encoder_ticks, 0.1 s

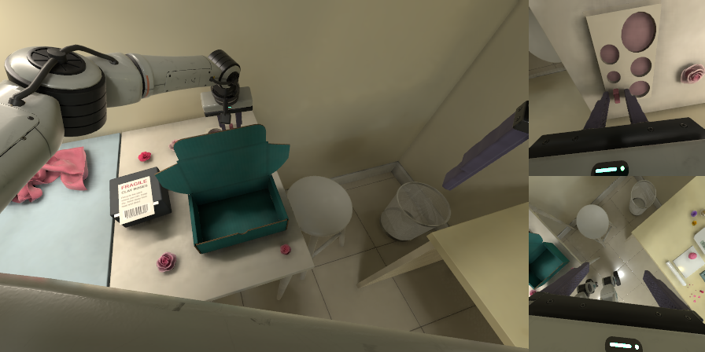R joints 99 68 -66 135 -71 111 -85, 312 -276 318, 12 -6 -99, -42 -91 0, 128. L joints 84 11 -114 43 -91 57 57, 683 186 39, 29 10 -95, -33 94 0, 36. Torso joints 391. Base. Head 7 55. Camera 141 9 568, 57 7 -82, 13 -99 0
3176,2824,1301,3585,1235,3307,1077,128,3000,2177,745,2538,1011,2696,2698,36,391,0,0,2048,2131,2675

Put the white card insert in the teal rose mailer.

3176,2823,1301,3585,1235,3307,1077,128,3000,2177,745,2538,1011,2696,2698,9,390,0,0,2048,2131,2675
